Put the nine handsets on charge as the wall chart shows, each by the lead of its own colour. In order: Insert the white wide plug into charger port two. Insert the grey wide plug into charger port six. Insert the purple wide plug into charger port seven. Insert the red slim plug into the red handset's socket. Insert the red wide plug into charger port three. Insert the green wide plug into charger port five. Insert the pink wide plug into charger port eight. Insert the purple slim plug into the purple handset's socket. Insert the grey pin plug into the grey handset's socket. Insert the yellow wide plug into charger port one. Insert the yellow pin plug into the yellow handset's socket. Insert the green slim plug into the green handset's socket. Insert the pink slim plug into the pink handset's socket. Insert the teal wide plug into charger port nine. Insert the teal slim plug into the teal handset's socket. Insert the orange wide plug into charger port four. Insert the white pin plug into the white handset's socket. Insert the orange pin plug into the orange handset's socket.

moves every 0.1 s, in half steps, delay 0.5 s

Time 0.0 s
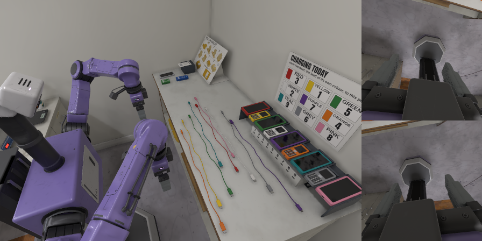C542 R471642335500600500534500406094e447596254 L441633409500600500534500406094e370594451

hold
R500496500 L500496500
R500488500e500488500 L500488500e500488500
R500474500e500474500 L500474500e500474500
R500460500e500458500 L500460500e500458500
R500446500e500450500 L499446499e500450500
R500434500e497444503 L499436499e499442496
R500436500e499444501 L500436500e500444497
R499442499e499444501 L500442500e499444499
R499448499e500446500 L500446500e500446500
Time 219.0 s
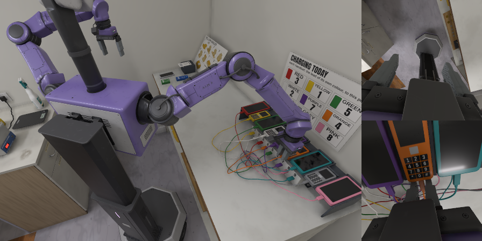C542 R601683378500600500531500405018e540573394 L401589482500600500595500469094e324550453

R434430470500500500540
R412436449500500500540
R403452431500500500540
R400470414
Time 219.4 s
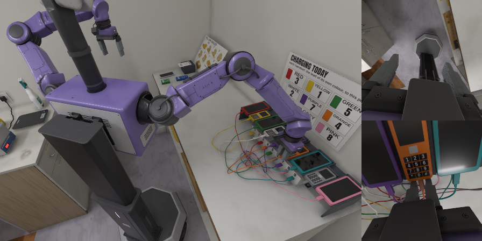C542 R601682378500600500530500405018e539573394 L401589482500600500595500469094e324550453

R401482407
R401488404
R401488404e475464460
R400488405e476470462
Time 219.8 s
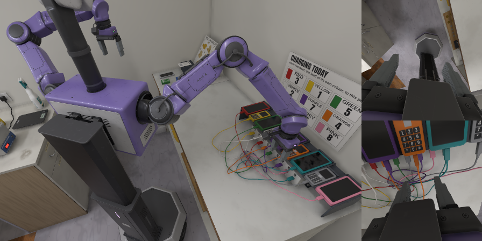C542 R590671372501600500531500405058e533561396 L401589483500600500595500469094e324550453

R401488407e483480477
R410490415e493490490
R422492425e499498496
R442494442e501502496
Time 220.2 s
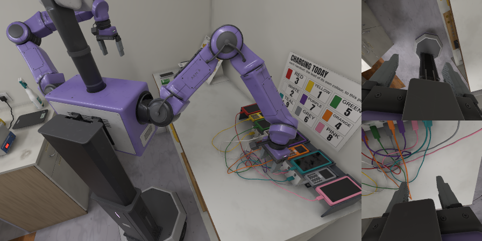C542 R574668357501600500531500405060e527551389 L401589482500600500595500469094e324550453

R460496460e503502497
R477498477
hold
hold
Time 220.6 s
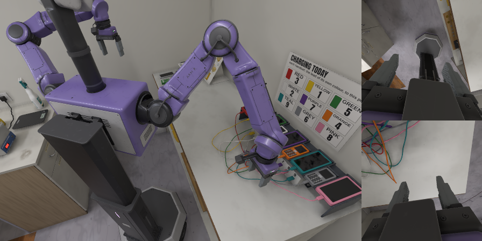C542 R557666342501600501531500405060e523547384 L401589482500600500595500469094e324550453

hold
hold
hold
hold
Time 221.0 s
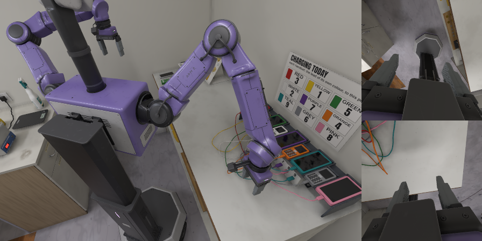C542 R551665336501600500531500405060e524547383 L401589482500600500595500469094e324550453

hold
hold
hold
hold
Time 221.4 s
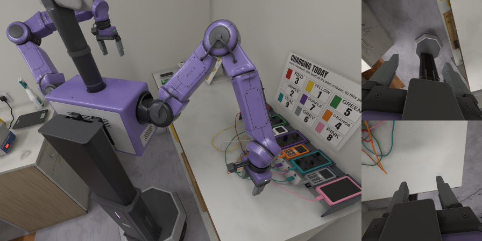C542 R551665335500600500531500405060e524547383 L401589482500600500595500469094e324550453

hold
hold
hold
hold
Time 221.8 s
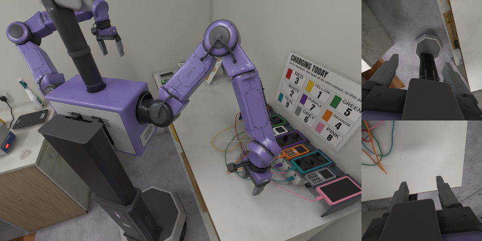C542 R551665335500600500531500405060e524547383 L401589482500600500595500469094e324550453

done
